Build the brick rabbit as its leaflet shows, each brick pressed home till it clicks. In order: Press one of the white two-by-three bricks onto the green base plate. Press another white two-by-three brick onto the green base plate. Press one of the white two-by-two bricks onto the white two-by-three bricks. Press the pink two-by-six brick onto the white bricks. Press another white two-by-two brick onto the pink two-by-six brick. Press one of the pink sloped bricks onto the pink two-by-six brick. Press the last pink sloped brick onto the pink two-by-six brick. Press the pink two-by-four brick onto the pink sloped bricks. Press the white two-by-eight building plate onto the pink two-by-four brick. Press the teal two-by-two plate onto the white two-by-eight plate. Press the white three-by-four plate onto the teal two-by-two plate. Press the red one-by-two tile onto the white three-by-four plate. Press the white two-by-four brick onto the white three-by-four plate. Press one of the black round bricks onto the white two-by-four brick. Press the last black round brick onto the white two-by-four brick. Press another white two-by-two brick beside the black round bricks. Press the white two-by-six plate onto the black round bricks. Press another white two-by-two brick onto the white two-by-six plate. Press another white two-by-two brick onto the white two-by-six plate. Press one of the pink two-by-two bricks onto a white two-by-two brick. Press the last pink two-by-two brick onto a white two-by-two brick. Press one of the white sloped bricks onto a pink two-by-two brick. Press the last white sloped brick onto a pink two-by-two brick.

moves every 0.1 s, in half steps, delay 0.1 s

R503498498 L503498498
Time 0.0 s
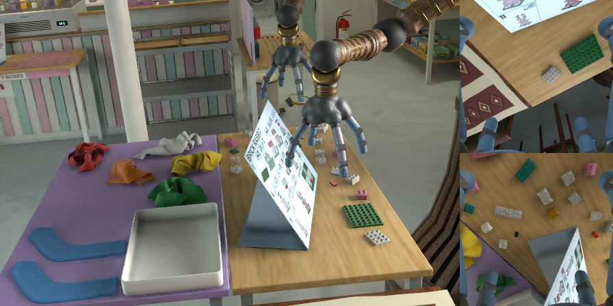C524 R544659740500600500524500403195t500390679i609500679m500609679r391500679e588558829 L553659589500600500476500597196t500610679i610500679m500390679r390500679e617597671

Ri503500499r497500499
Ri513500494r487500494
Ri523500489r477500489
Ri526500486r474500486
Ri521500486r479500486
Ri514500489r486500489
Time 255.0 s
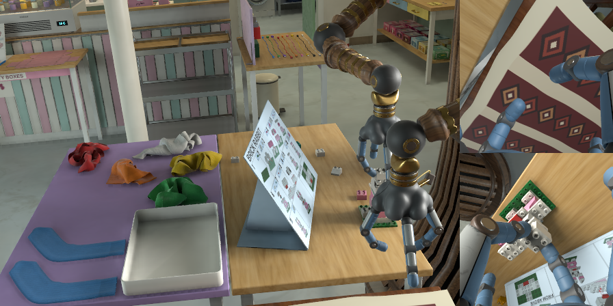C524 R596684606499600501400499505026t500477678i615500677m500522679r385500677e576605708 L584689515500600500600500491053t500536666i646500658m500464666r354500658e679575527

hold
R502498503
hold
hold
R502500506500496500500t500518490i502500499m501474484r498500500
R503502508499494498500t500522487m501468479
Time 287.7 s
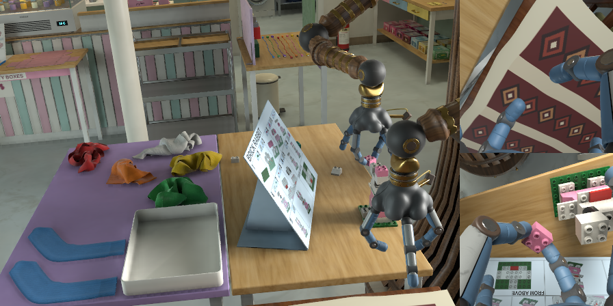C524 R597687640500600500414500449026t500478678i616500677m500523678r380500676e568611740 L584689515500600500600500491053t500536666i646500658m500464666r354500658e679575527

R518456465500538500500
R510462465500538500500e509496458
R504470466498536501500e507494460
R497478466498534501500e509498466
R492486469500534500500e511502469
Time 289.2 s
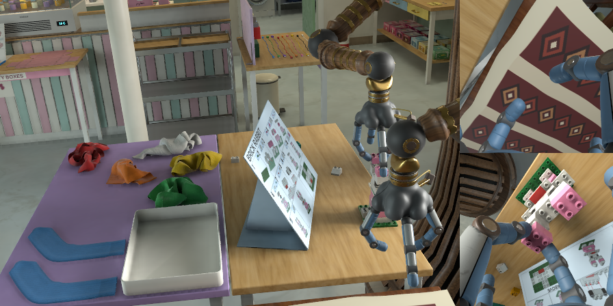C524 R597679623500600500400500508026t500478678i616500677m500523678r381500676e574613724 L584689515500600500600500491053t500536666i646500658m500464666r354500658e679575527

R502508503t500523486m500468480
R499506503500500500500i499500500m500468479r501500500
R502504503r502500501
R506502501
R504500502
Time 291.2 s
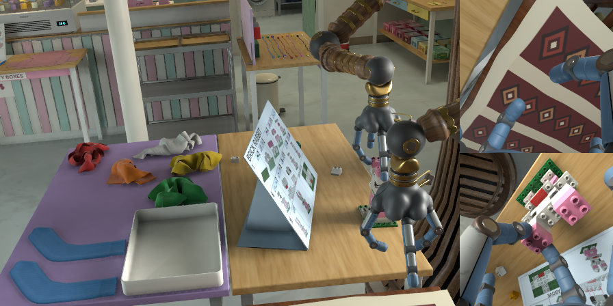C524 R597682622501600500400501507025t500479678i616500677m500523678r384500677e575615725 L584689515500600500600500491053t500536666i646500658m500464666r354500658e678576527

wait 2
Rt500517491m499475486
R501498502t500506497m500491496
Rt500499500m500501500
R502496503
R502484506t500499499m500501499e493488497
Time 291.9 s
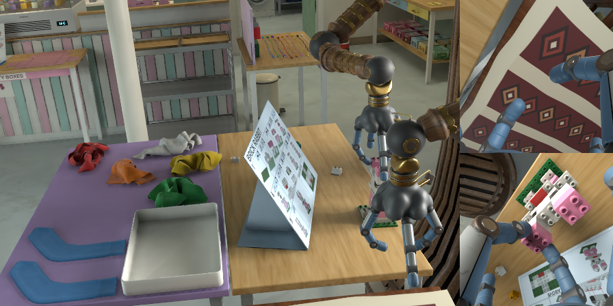C524 R597682622501600500400501507028t500477679i616500677m500525678r384500677e575615725 L584689515500600500600500491053t500536666i646500658m500464666r354500658e679575527

R499470513500502500500t500498499m500501499
R490470533500506500500t500494500i506500498m500505500r495500497
R486480555500512500500t500487501i517500491m500512501r484500491
R481502577500516500500t500486501i520500488m500514501r483500490e493518569
R478524591500518500500i516500489r484500490e498524585
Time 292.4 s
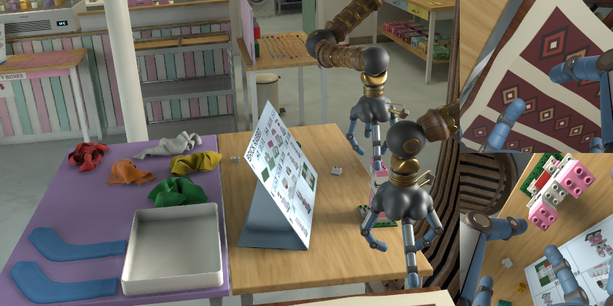C524 R595676631501600499401501514046t500467679i627500672m500533678r374500672e573615732 L584689515500600500600500491053t500536666i646500658m500464666r354500658e679575527

R476540595500518500500t500495500i514500490r487500491e507530588
R478548591503516501500i509500493r490500493e515532586
R480552587503516501500i507500495r492500494e519530581
R484554585502516499500r495500496e523526583
R482554586500516500500i502500498r497500497e524522585
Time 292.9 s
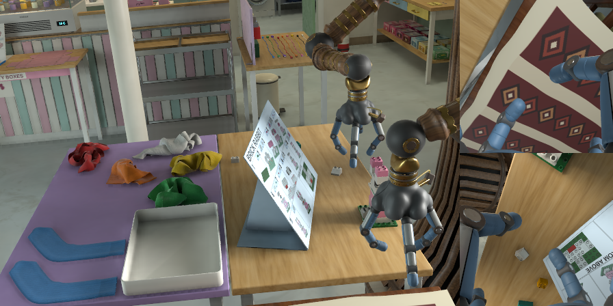C524 R588689656500600499405501530061t500460679i645500659m500540679r357500660e575623758 L584689515500600500600500491053t500536666i646500658m500464666r354500658e679575527

R481552589501516502500r498500498e526518583
R481552591503514501500e528514580
R481550589502514499500e530510579
R482548586502516499500e529506574
R483546580501514502500e529502567
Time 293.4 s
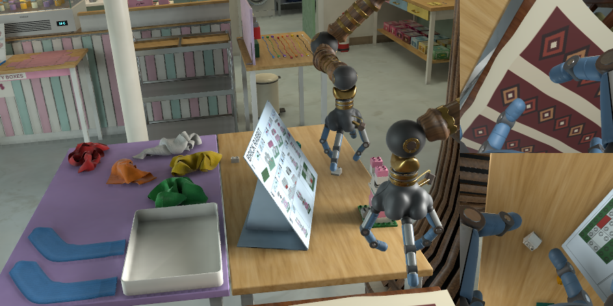C524 R583704680500600499410501544061t500459679i646500658m500540679r354500658e584628783 L584689515500600500600500491053t500536666i646500658m500464666r354500658e679575527

R486542566501512502500e527502552
R490536550502508499500e520502535
R495528529502504499500e511502517
R498520516
R502508506501502502500
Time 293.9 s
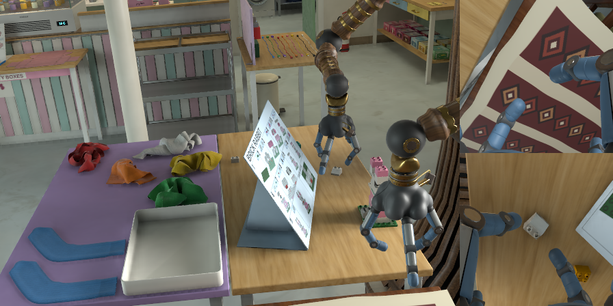C524 R580714694500600500414500551061t500459679i646500658m500540679r354500658e591629797 L584689515500600500600500491053t500536666i646500658m500464666r354500658e679575527

R501500502
R501498502500500500500
hold
R501502502t500502500m500498500
R504512502t500505500m500496500
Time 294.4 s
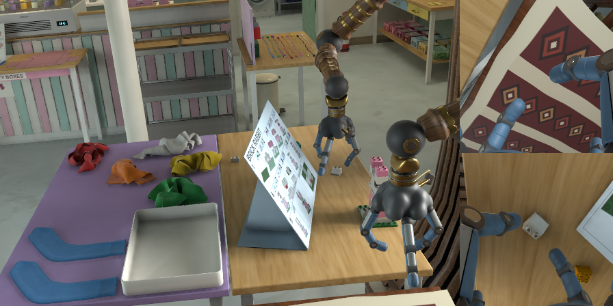C524 R579715694500600500414500551061t500460679i646500658m500540679r354500658e591629797 L584689515500600500600500491053t500536666i646500658m500464666r354500658e679575527

R506522501m500496500
R504530502t500505500m500495500
R504532502t500504500m500495500
R502524503t500504500m500495500
R501514502t500505500m500495500
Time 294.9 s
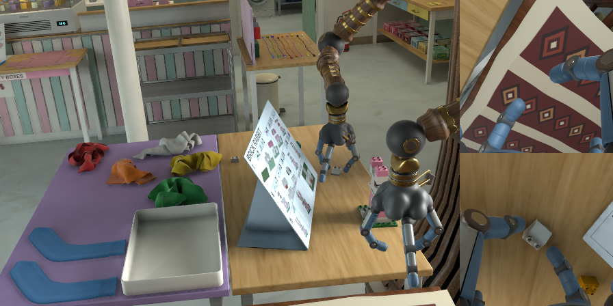C524 R580722694500600500414500551048t500467679i646500658m500534679r354500658e593631796 L584689515500600500600500491053t500536666i646500658m500464666r354500658e679575527

R501506502t500505500m500495500
Rt500505500m500495500
Rt500505500m500495500
Rt500505500m500495500
Rt500505500m500495500
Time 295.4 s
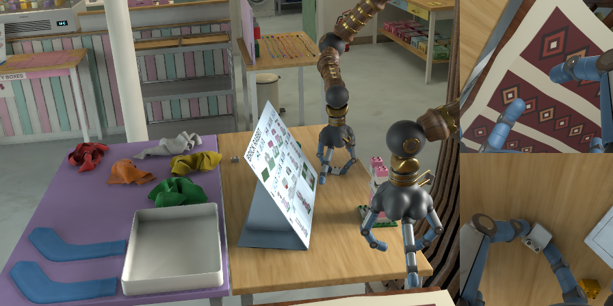C524 R580723694500600500414500551034t500474679i646500658m500528679r354500658e594632796 L584689515500600500600500491053t500536666i646500658m500464666r354500658e679575527

Rt500505500m500495500
Rt500502499m500496498
Rt500506496i495500504m500489494r505500504
Rt500510493i492500506m500483490r508500506
Rt500512493i492500506m500483491r508500506
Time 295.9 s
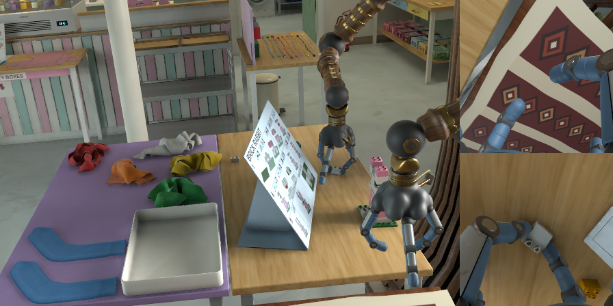C524 R580723694500600500414500551027t500477679i643500660m500524678r357500659e594632796 L584689515500600500600500491053t500536666i646500658m500464666r354500658e679575527

R503496501i492500506r508500506
R502482496i492500505r508500506e488492496
R504464488500498500500i492500505r508500505
R509444466500492500500i492500505r508500505
R514432445500488500500i494500504r508500505
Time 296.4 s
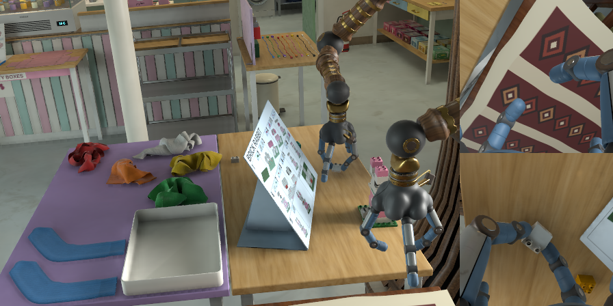C524 R580718692500600500414500550026t500478678i631500668m500523678r369500669e592631795 L584689515500600500600500491053t500536666i646500658m500464666r354500658e679576527

R520430428500486500500i494500504r507500504e461492432
R519434419500486500500i494500504r507500504e459490419
R519436416500484500500i494500504r507500504e462488413
R521436415500484500500i493500504r506500503e465484410
R522436416498484501500i493500503r506500503e467480409
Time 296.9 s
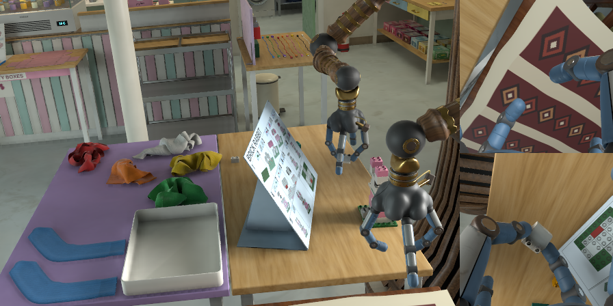C524 R585699670500600500407500537026t500478678i621500674m500523678r380500675e582628777 L584689515500600500600500491053t500536666i646500658m500464666r354500658e679576527

R520434418498484501500e469476408
R519434416498484501500e472472406
R519436416498484501500e475466404
R521440415497484499500e479464402
R521442412499484498500e483462401
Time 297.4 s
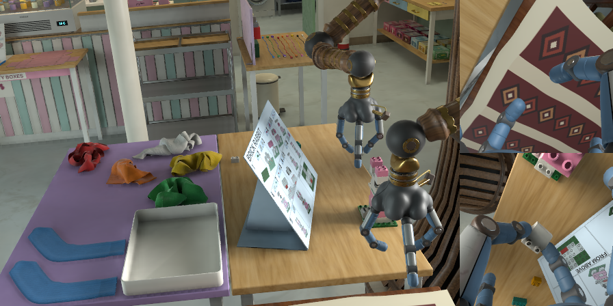C524 R590681646500600500403500523026t500478678i615500677m500523678r385500677e574621751 L584689515500600500600500491053t500536666i646500658m500464666r354500658e679575527

R521450408500482500500e492460396
R520458403498484501500e500458397
R519470401497484502500e507460400
R520482406497486499500e514464405
R515498421497488499500e520476420
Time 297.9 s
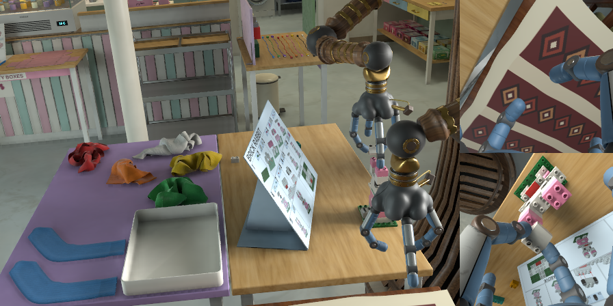C524 R595670618500600501400500507026t500478678i615500677m500523678r385500677e572610723 L584689515500600500600500491053t500536666i646500658m500464666r354500658e679575527

R511512440498492501500e521486444
R507520467497496502500
R501518490497498502500
R498512501
hold
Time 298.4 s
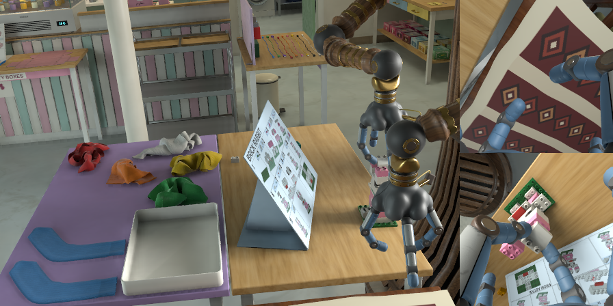C524 R597674606500600500400500501026t500478678i615500677m500523678r385500677e576606709 L584689515500600500600500491053t500536666i646500658m500464666r354500658e679575527

R502500503
hold
Rt500514493i501500500m500480490r499500500
R503504505t500521488i502500499m500470482r498500499
R503508505502500499500t500522487i501500500m500469480r499500500
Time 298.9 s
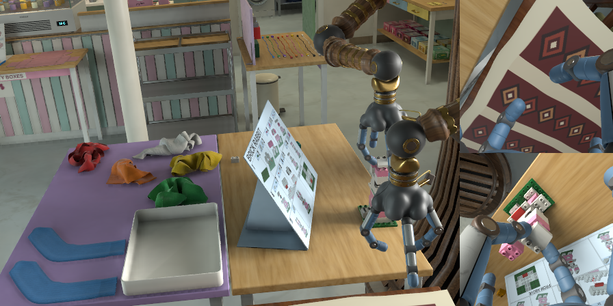C524 R597674606500600500400500501026t500478678i616500677m500523678r384500677e577607709 L584689515500600500600500491053t500536666i646500658m500464666r354500658e679575527

R501508504t500522487m500468480
R499506503i499500501r501500500
R504504502
R506502501
R505500504
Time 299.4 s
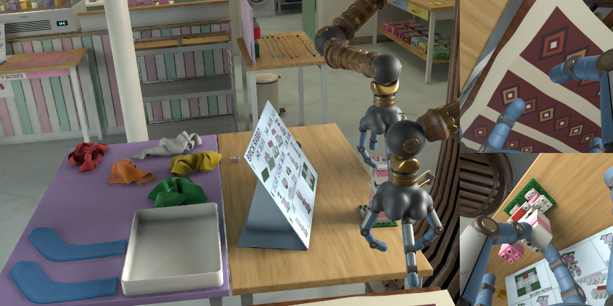C524 R597676607500600501400500501025t500478678i616500677m500523678r384500677e577608709 L584689515500600500600500491053t500536666i646500658m500464666r354500658e679575527

R503500505
hold
R501502502
R501506502
R502510503
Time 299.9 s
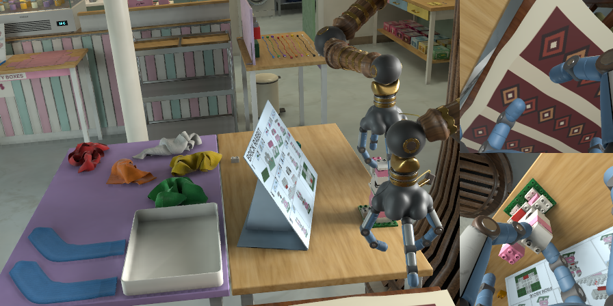C524 R597677607500600501400500501025t500478678i616500677m501523678r384500677e577608709 L584689515500600500600500491053t500536666i646500658m500464666r354500658e679575527

R501512504
R501514504
R502514506
R501514509
R501514509
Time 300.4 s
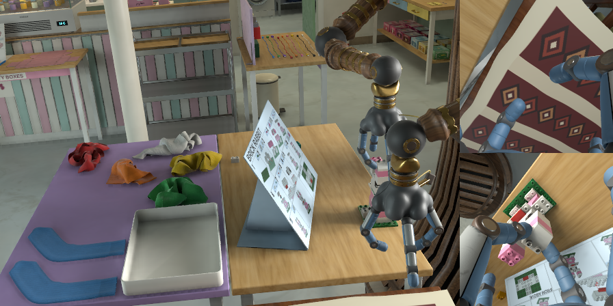C524 R597678607500600500400500501025t500479678i616500677m501523678r384500677e578609710 L584689515500600500600500491053t500536666i646500658m500464666r354500658e679575527

hold
R501506504
R502500503
R501500502
hold
hold
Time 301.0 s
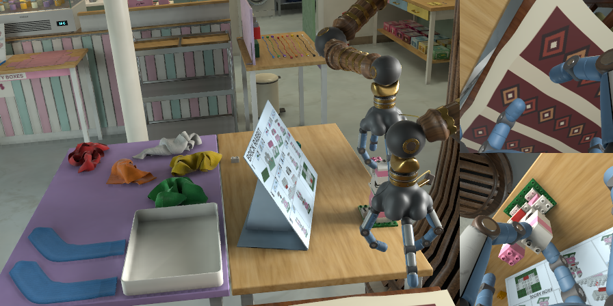C524 R597677607500600501400500501025t500478678i616500677m501523678r384500677e578609710 L584689515500600500600500491053t500536666i646500658m500464666r354500658e679575527

R502500503
Rt500517490m499475485
Rt500506497m500491496
R502498503t500499500m500501500
Rt500499500
R502496503t500498500m500501500
R499484506t500498500m500502500e493488497
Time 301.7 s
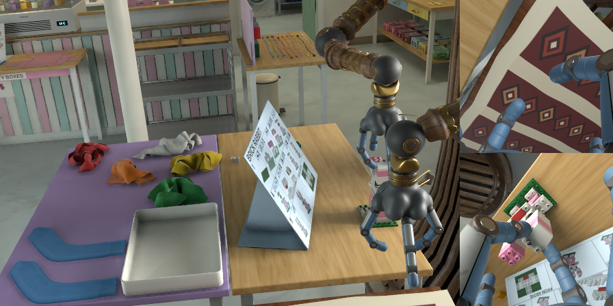C524 R597677607500600501400500501029t500476678i616500677m501525679r384500677e578609710 L584689515500600500600500491053t500536666i646500658m500464666r354500658e679575527

R494468513t500494500i506500497m500505500r494500498e486482504
R480452535t500488500i517500491m499511500r482500491e478484524
R465446556t500486500i517500490m499514500r480500488e468486547
R452450572i516500489r481500487e466488561
R444458579i514500489r487500490e467490570
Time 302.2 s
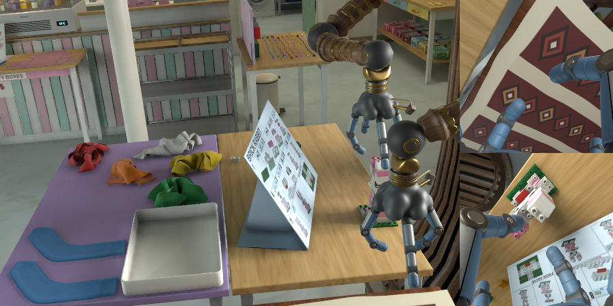C524 R591667616500600500400500501055t500462678i631500669m500537678r367500668e572606716 L584689515500600500600500491053t500536666i646500658m500464666r354500658e679575527

R442464583i512500491r491500493e472492574
R442468583r495500496e474492574
R440470584502500499500i504500497r497500497e467472577
R439472583e462454577
R437472582e471460576
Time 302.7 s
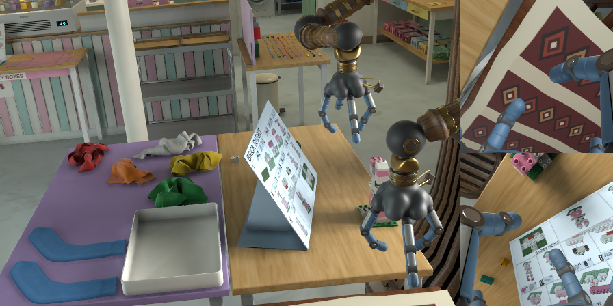C524 R575658638500600500400500501061t500460678i646500658m500541679r355500658e563602739 L584689515500600500600500491053t500536666i646500658m500464666r354500658e679575527

R437472582e483476573
R437472582e489484571
R435472580e489476571
R435472580500502500500e482446571
R434474579e487446571
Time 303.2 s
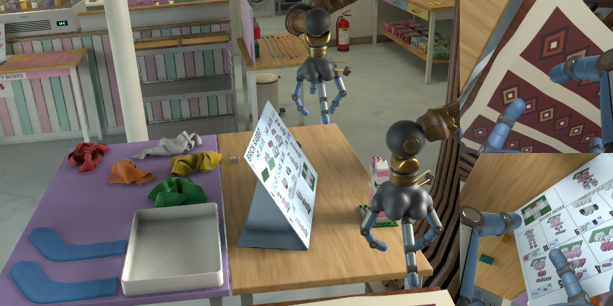C524 R557650660501600499400501501061t500460678i646500658m500541679r354500657e558595762 L584689515500600500600500491053t500536666i646500658m500464666r354500658e679575527

R433476580503502501500e497466564
R434478579e503480560
R433482580500502500500e506484561
R434486581e509484561
R434490581500502500500e511486553
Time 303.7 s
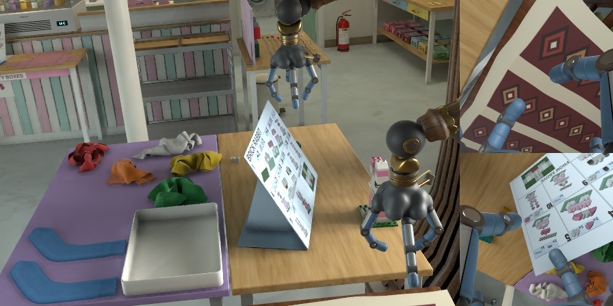C524 R537645682501600500400501503061t500460678i646500658m500541679r354500657e558586783 L584689515500600500600500491053t500536666i646500658m500464666r354500658e679575527

R433496580e512488547
R433506580501502502500e511490543
R434514579
R435524576
R436534573
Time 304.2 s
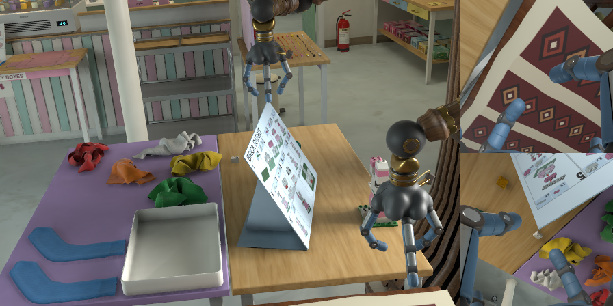C524 R518646704501600500400501504061t500460678i646500658m500541679r354500657e562583798 L584689515500600500600500491053t500536666i646500658m500464666r354500658e679576527

R437544572
R441552567e509508513
R444560560501498502500
R446566557e509530496
R453576552e512542490
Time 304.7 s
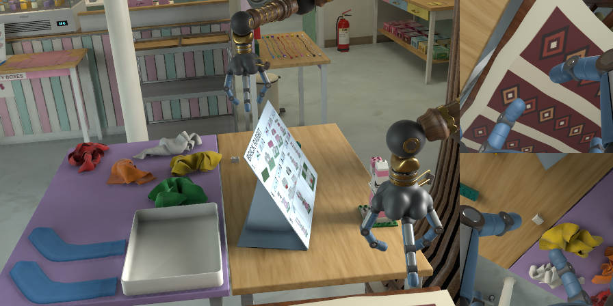C524 R501661722501600500400501503061t500460678i646500658m500541679r354500657e566586804 L584689515500600500600500491053t500536666i646500658m500464666r354500658e679575527

R457582547499500503500e510540486
R462588541499498503500e505532482
R468592535e502534475
R474594526e501534468
R480598520e502536463
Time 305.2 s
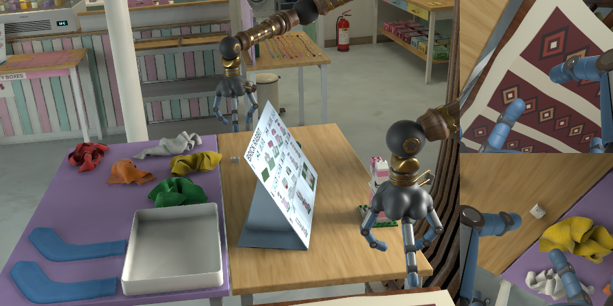C524 R490682733501600500400501502061t500460678i646500658m500541679r354500657e569596800 L584689515500600500600500491053t500536666i646500658m500464666r354500658e679575527

R485598514e503538460
R492594510e503538457
R497580507499498503500e502532458
R499564503e502524463
R503544501
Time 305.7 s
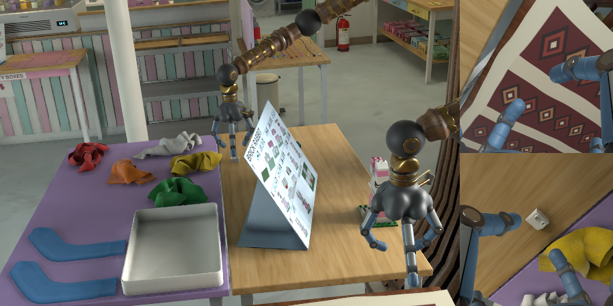C524 R486710737501600500400501501061t500460678i646500658m500541679r354500657e570606791 L584689515500600500600500491053t500536666i646500658m500464666r354500658e679575527

R503524501
R503508501
R503502501
hold
hold
R501510502t500501500m500498500
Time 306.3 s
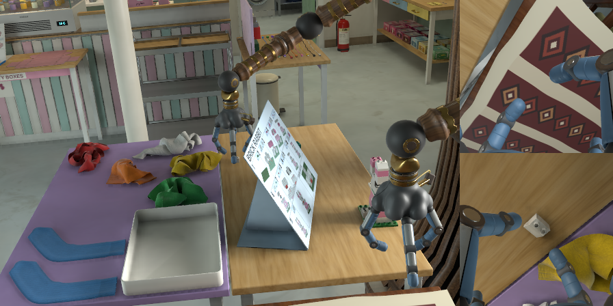C524 R486715737500600500400500501061t500460678i646500658m500541679r354500657e570608788 L584689515500600500600500491053t500536666i646500658m500464666r354500658e679575527

R501522502t500504500m500496500
R502530499m500496500
R501528502t500504500m500496500
R501520502501500502500t500504500m500496500
R501512502m500496500
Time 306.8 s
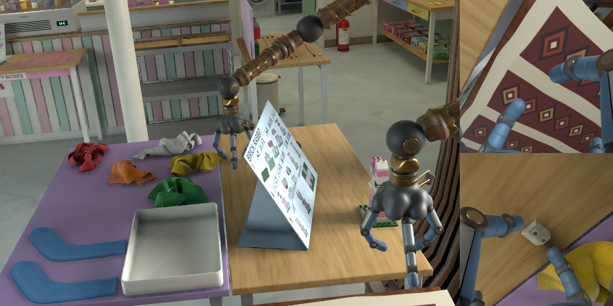C524 R486721737501600500400501501053t500464678i646500658m500537679r354500657e571611784 L584689515500600500600500491053t500536666i646500658m500464666r354500658e679575527

R504506502t500504500m500496500
Rt500504500m500496500
Rm500496500
Rt500504500m500495500
Rt500504500m500495500
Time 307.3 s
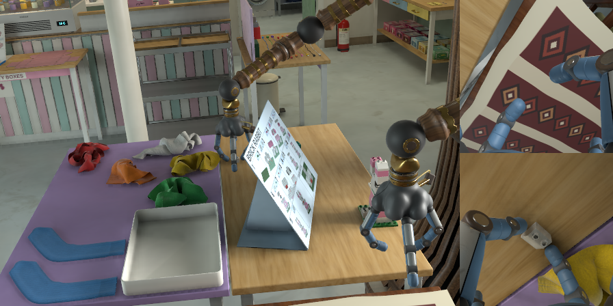C524 R486723737500600500400500501042t500470678i646500658m500531679r354500657e571612783 L584689515500600500600500491053t500536666i646500658m500464666r354500658e679575527

Rm500495500
Rt500504500m500495500
Rt500504501m500495500
Rt500504501m500495500
Rt500501500m500497499
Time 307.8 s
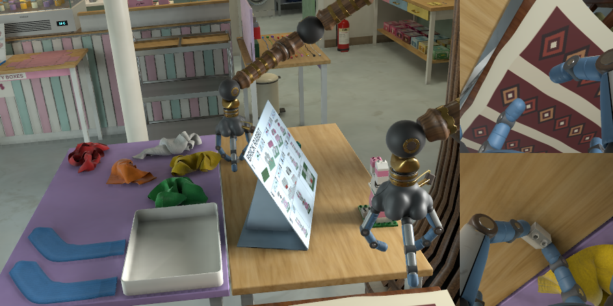C524 R486723737500600500400500501030t500475679i646500658m500524679r354500657e571612783 L584689515500600500600500491053t500536666i646500658m500464666r354500658e679575527

Rt500505496i498500502m500491495r503500503
Rt500509494i494500506m500485491r506500505
Rt500512493i492500506m500483490r508500506
R503484501i492500506m500484492r508500506
R503464501i492500506r508500506
